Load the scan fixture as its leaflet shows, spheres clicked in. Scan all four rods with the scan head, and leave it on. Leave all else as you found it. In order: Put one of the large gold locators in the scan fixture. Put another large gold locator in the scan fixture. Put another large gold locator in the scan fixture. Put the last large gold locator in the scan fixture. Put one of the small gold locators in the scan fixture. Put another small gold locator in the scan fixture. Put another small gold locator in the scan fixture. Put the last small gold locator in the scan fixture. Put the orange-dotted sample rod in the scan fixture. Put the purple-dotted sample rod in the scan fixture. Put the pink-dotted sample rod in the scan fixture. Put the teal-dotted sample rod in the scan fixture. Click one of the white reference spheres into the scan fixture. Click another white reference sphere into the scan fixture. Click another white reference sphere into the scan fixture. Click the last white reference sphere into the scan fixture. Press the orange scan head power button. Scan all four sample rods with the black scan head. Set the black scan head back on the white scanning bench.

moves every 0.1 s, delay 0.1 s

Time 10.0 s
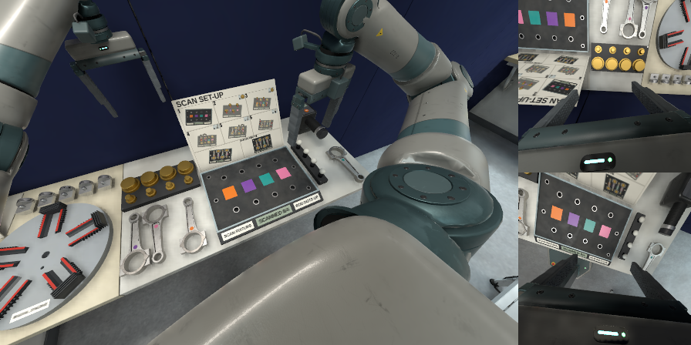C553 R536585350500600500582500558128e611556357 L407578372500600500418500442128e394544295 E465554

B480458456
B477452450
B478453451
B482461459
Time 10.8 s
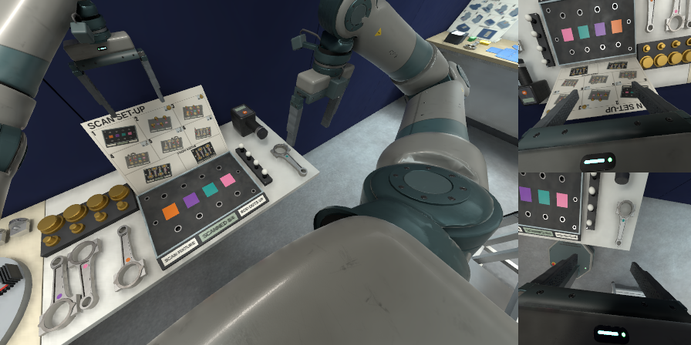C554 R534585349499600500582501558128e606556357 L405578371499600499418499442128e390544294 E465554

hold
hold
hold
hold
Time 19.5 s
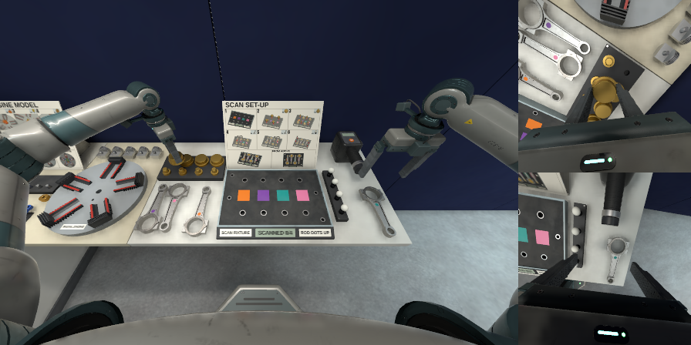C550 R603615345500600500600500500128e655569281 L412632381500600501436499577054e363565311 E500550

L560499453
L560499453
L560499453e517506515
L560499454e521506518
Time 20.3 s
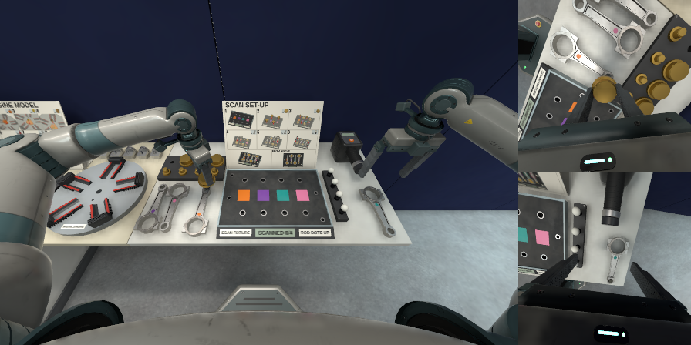C550 R603615345500600500600500500128e655569281 L450632353500600500436499576054e372569319 E500550

L559499454e544510527
L558500455
L555506457
L549513461
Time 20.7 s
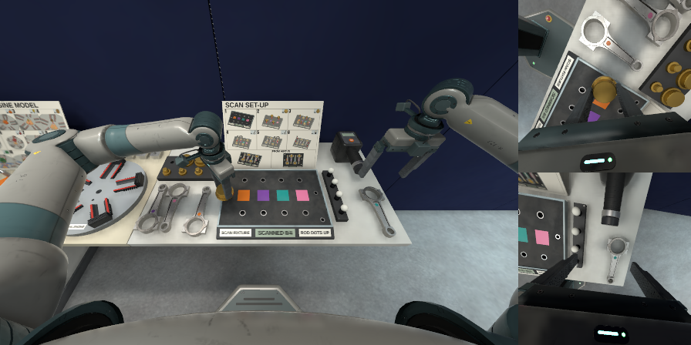C550 R603615345500600500600500500128e655569281 L469632338500600500436500576054e385573328 E500550

L535521471
L520524482
L508520492
L502511497
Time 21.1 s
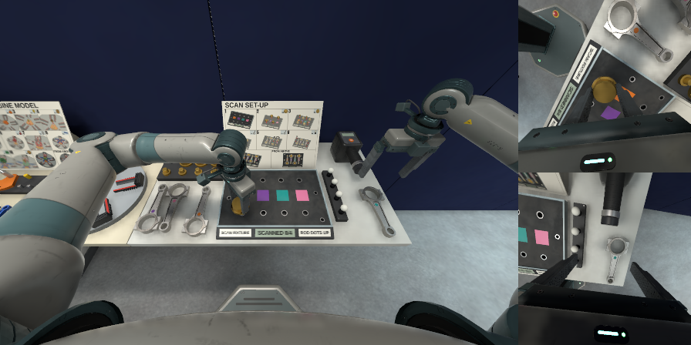C550 R603615345500600500600500500128e654569281 L482638328500600500436500577054e398579332 E500550

hold
hold
L499499499
L499499499
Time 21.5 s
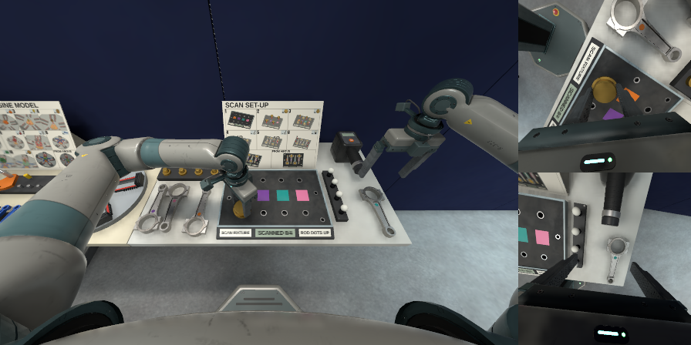C550 R603615345500600500600500500128e655569281 L483641328500600500436500576054e399581332 E500550

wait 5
L498499499
hold
hold
hold
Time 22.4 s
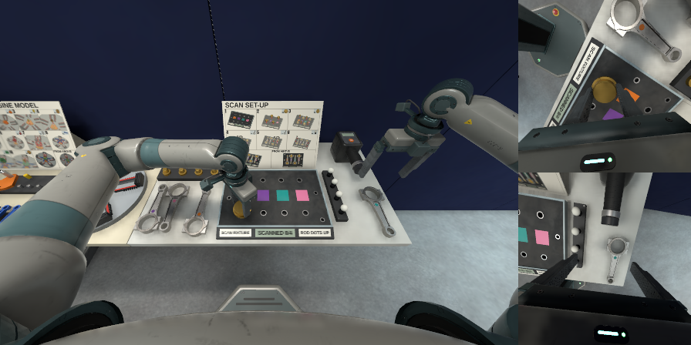C550 R603615345500600500600500500128e654569281 L483641328500600500436500577054e398581332 E500550

hold
L499504500
L499509500
L498513500
L498513500
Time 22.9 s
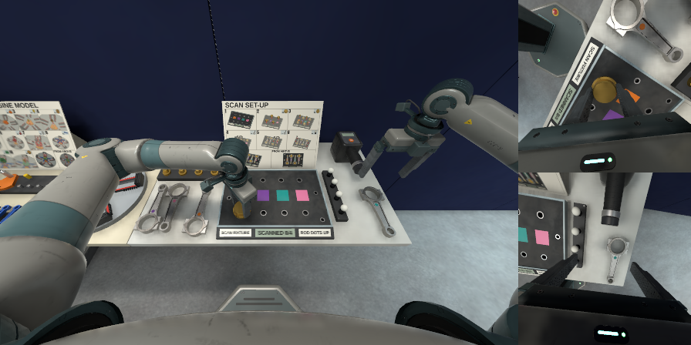C550 R603615345500600500600500500128e654569281 L483643328500600500436500577054e398582331 E500550

L499511499
L499509499
L499506499
hold
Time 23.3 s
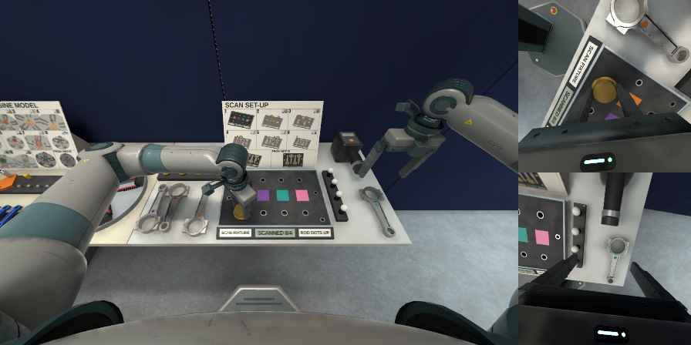C550 R603615345500600500600500500128e655569281 L483647328500600500436500576054e398585330 E500550

hold
hold
L499500499500500500514
L499500499500500500513
hold
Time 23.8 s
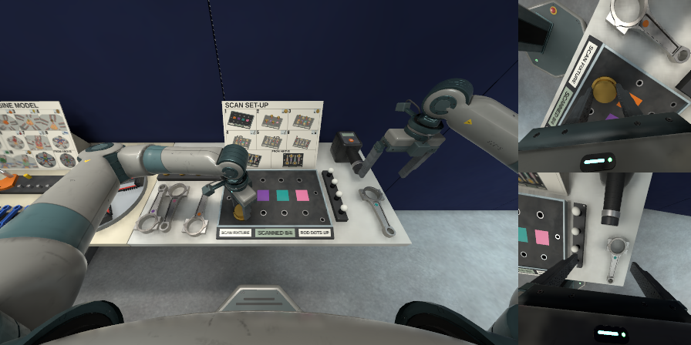C550 R603615345500600500600500500128e654569281 L482647328500600500436500577054e398585330 E500550

hold
L500492499
L499481499
L493469505
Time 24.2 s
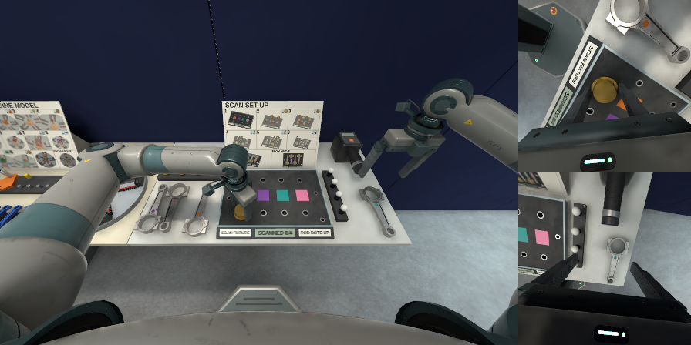C550 R603615345500600500600500500128e655569281 L483647328500600500436500576067e398585330 E500550

L481464516
L467468529
L456479540
L449490547
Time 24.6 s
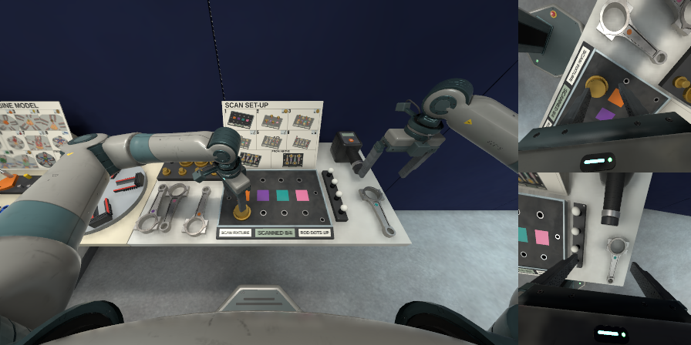C550 R603615345500600500600500500128e654569281 L478637332500600500436500577067e393578331 E500550

L446496550
L445499551
L445499551
L445499550
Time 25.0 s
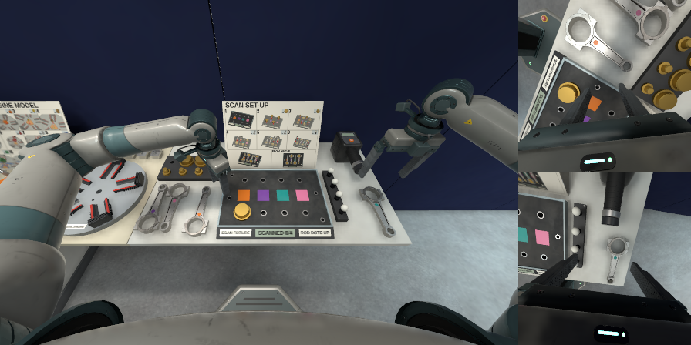C550 R603615345500600500600500500128e655569281 L460635350500600499436501577067e381573324 E500550

L444499551e477487486
L444499551e481489488
L444499551
L445499551
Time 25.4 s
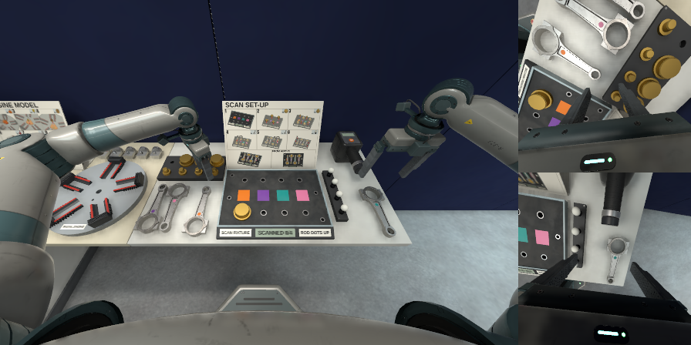C550 R603615345500600500600500500128e655569281 L442635367500600499436501577067e373569319 E500550

L445499551
L446499550
L447500549
L454504543
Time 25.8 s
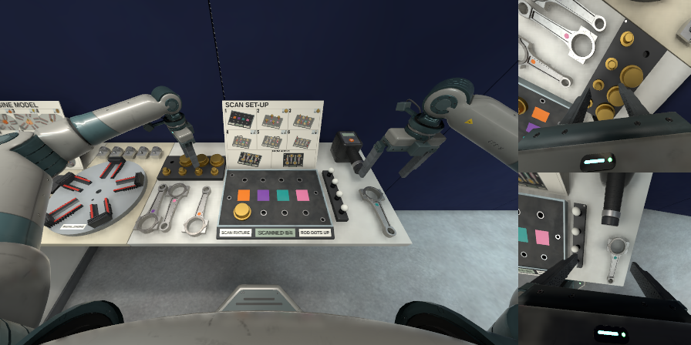C550 R603615345500600500600500500128e655569281 L425635383501600499436501577067e370568318 E500550

L464510534
L476512522
L487510511
hold
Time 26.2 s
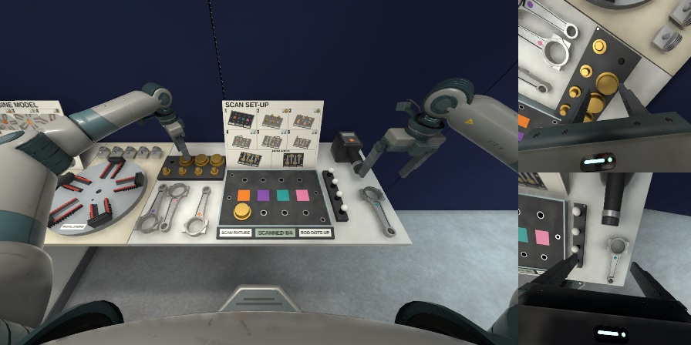C550 R603615345500600500600500500128e655569281 L414638394501600499436501577067e372568319 E500550

L499502500
hold
hold
hold
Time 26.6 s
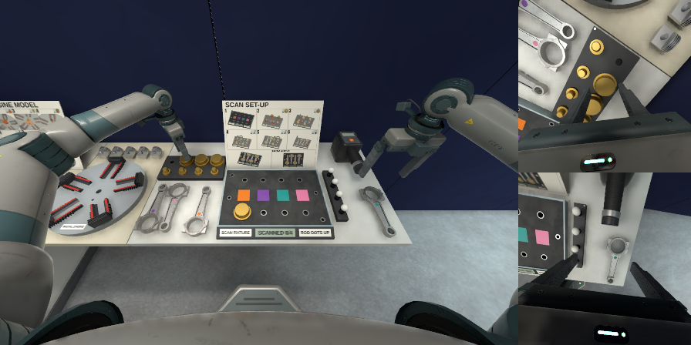C550 R603615345500600500600500500128e655569281 L413639394500600500436500577067e372568319 E500550

L499505499
L499511499
L499517498
L500519499e503506500
L500517499
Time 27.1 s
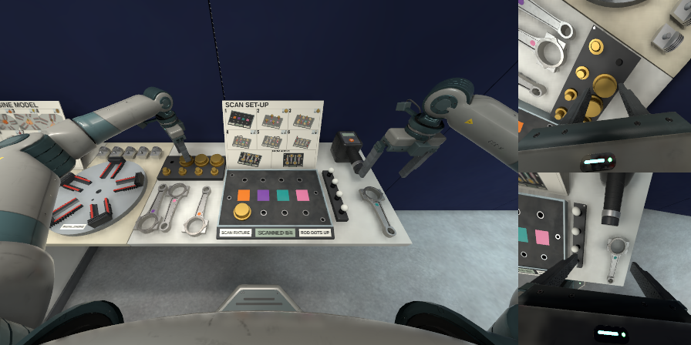C550 R603615345500600500600500500128e655569281 L413641394500600500436500577067e373570319 E500550

L500514499
hold
hold
hold
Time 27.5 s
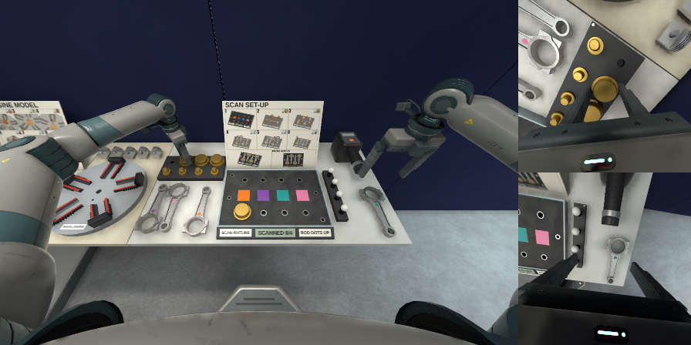C550 R603615345500600500600500500128e655569281 L413647394500600500436500577067e373571319 E500550

L500500499501500500460
L500500499501500500460
L500500499500500500460
L499500499500500500490
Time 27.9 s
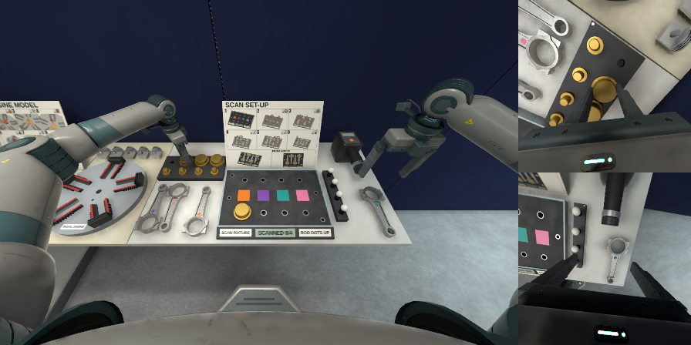C550 R603615345500600500600500500128e655569281 L413647394500600500436500577054e373572319 E500550

L499498499500500500490
L499488499500500500490
L501476498
L508460497
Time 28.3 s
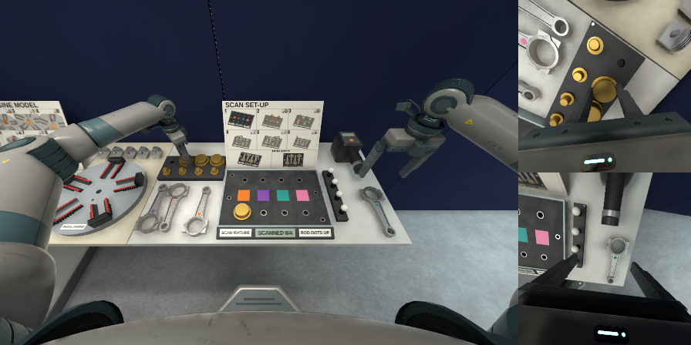C550 R603615345500600500600500500128e655569281 L413647394500600500436500577054e373571319 E500550

L518454493
L535461488
L551474484
L563487480e521498516
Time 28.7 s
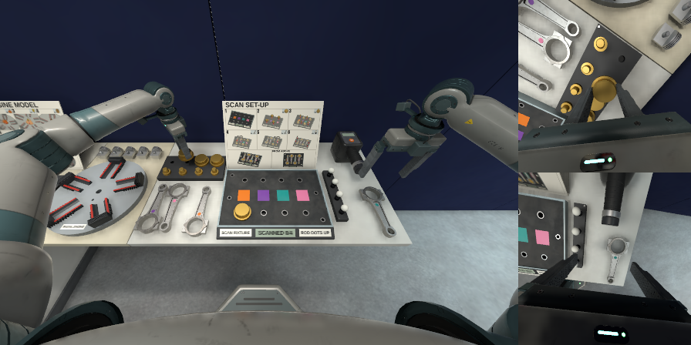C550 R603615345500600500600500500128e655569281 L417635393500600500436500576054e373567320 E500550

L567494479e525500518
L568497478
L568498478
L568499478
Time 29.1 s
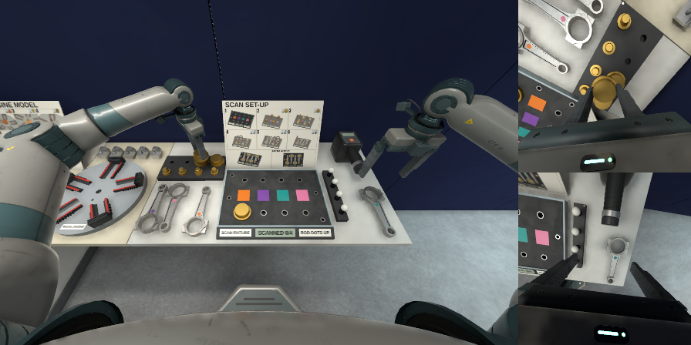C550 R603615345500600500600500500128e655569281 L438631387499600500436499576054e379566325 E500550

L568499478
L568499478
L568498478e543504520
L568498478e545503519
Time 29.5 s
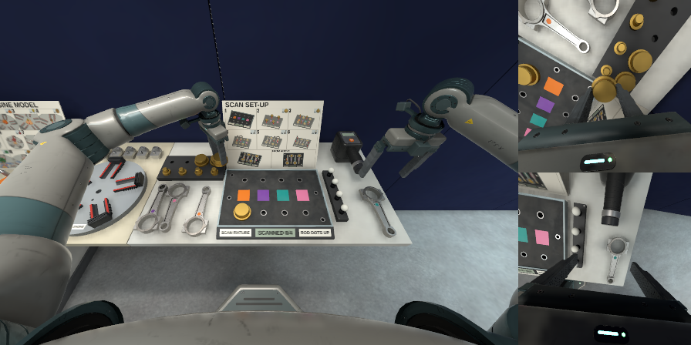C550 R603615345500600500600500500128e655569281 L460632380500600500436500576054e391568331 E500550

L567498478e547502518
L567499478e551504517
L566500479e552505515
L563506480e551508512
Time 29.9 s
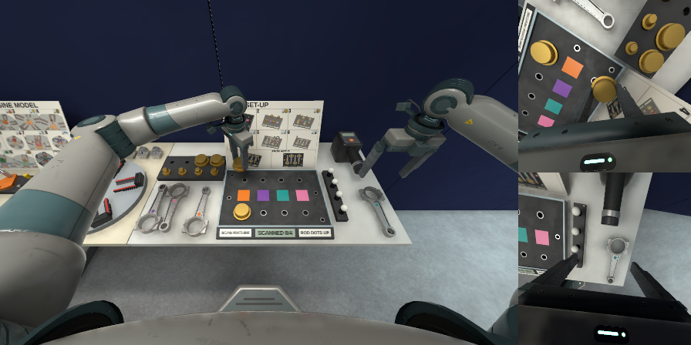C550 R603615345500600500600500500128e655569281 L482632374500600500436500576054e405569337 E500550

L556513482e546512508
L539521486e534515504
L522524491e519516500
L508519496
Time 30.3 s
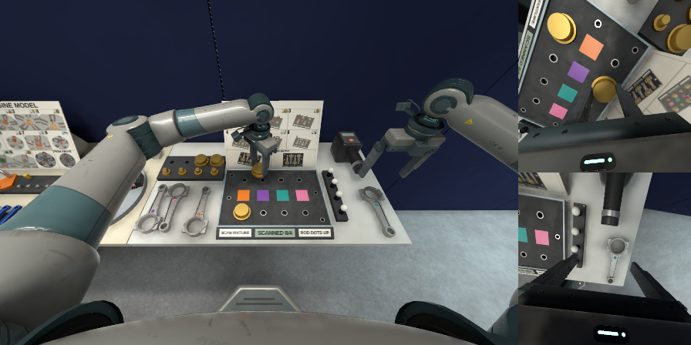C550 R603615345500600500600500500128e654569281 L500635368500600500436500577054e420572340 E500550

L502511498
hold
hold
hold
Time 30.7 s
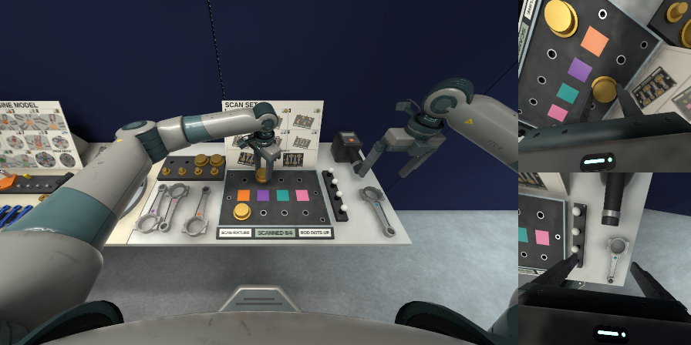C550 R603615345500600500600500500128e654569281 L503641367500600500436500576054e422575340 E500550

hold
hold
L499503499
L499508499
L499513499
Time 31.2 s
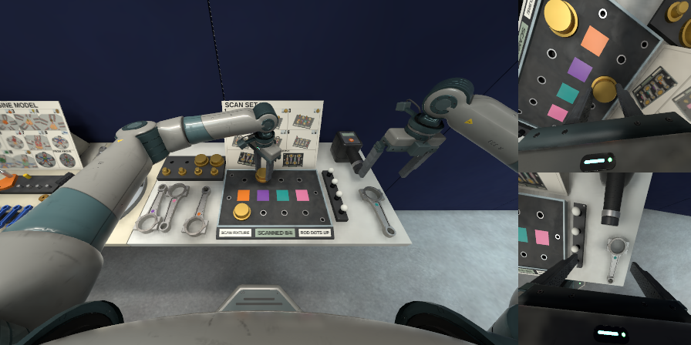C550 R603615345500600500600500500128e654569281 L503641367500600500436500577054e422575340 E500550

L499513499
L499512499
L500509499
L500505499
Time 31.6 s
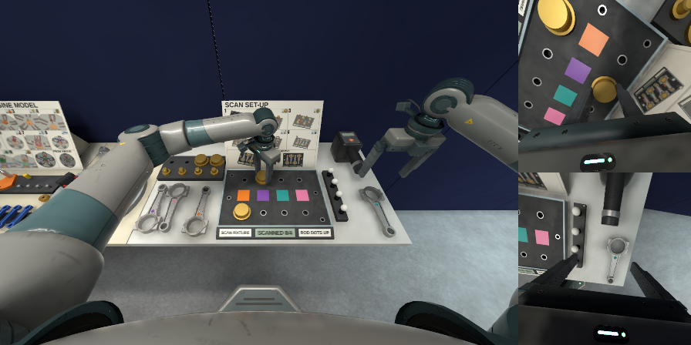C550 R603615345500600500600500500128e654569281 L503645367500600500436500576054e422578339 E500550

hold
hold
hold
L499500499500500499514
L499500499500500499513
